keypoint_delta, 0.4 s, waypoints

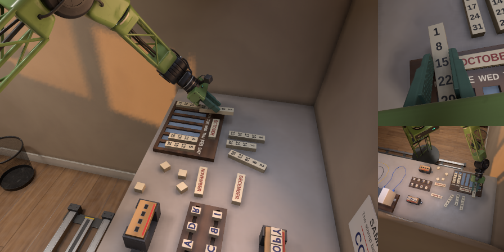R 120 635 867, 75 65 -14, -18 0 -98, 25. Base. Camera 702, 0 64 77, 100 0 0

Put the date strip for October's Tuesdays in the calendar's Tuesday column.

R412509500497501481498501503 B500500500
